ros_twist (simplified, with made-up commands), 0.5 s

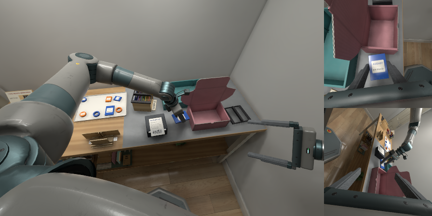R 474 -226 240, 17 84 -52, 60 33 73, 128. L 594 87 83, 26 -29 -92, -75 -66 0, 65. Base. Head 21 51. Camera 126 26 734, 58 23 -78, 36 -93 0

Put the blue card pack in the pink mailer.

right_twist: {linear: {x: 0.000, y: 0.000, z: 0.000}, angular: {x: 0.00, y: 0.00, z: 0.00}}
right_gripper: {position: 0.128}
left_twist: {linear: {x: 0.009, y: -0.049, z: 0.049}, angular: {x: 0.01, y: 0.01, z: 0.68}}
left_gripper: {position: 0.061}
cmd_vel: {linear: {x: 0.000, y: 0.000}, angular: {z: 0.000}}
head: {pan: 0.00, tilt: 0.00}
